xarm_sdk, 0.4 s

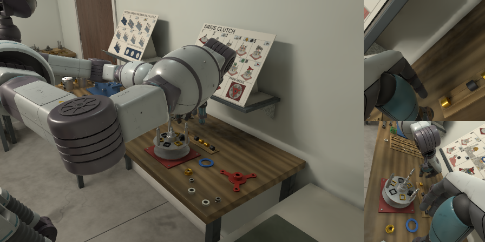R 559 -453 277, 0 0 -100, 49 87 0, 54, tips 22 21 153, 34 95 155, 9 95 154. L 738 -120 90, 3 22 -97, -100 -5 -4, 9, tips 21 -38 153, 23 -79 155, 9 -54 93. Base. Camera -63 -1185 702, 54 73 -42, 80 -60 0
right.set_servo_cartesian([559.0, -452.8, 276.8, 180.0, 0.1, 150.5])
right.set_gripper_position(386)
right.move_thumb(21.6, 20.5, 153.2)
right.move_index(33.5, 95.0, 154.6)
right.move_middle(8.6, 94.7, 154.4)
left.set_servo_cartesian([737.7, -120.5, 89.7, -177.4, 12.6, -86.4])
left.set_gripper_position(61)
left.move_thumb(21.2, -37.6, 153.2)
left.move_index(23.2, -79.1, 154.7)
left.move_middle(8.8, -54.0, 92.8)
base.move(0.0, 0.0, 0.0)

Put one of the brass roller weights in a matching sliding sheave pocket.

right.set_servo_cartesian([559.0, -452.6, 276.8, 180.0, 0.1, 150.5])
right.set_gripper_position(389)
right.move_thumb(21.6, 20.6, 153.2)
right.move_index(33.3, 95.2, 154.6)
right.move_middle(8.5, 94.6, 154.3)
left.set_servo_cartesian([749.1, -131.0, 54.8, -177.5, 12.6, -87.0])
left.move_thumb(21.2, -37.7, 153.2)
left.move_index(23.5, -78.1, 154.8)
left.move_middle(8.8, -54.1, 92.9)
